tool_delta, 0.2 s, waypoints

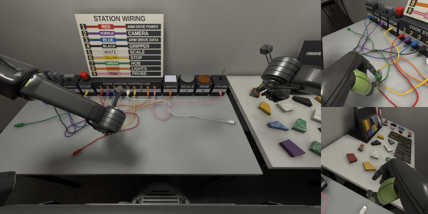R 422 390 380, -3 94 34, 100 0 8, 16, tips 15 25 124, 15 68 125, 6 44 74, -10 40 66, -21 39 59. L -219 486 317, 11 91 41, 98 -2 -22, 5, tips 15 -33 124, 15 -61 125, 7 -45 63, -10 -43 56, -22 -42 51. Base. Head 0 51. Camera 1415, 0 78 62, 100 0 0

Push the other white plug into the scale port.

R500500500500500500501t499500500i499500500m500500500r500500500l500500500 L489484520493501515495t501492498i502510497m500500500r499500500l500500500 B500500500
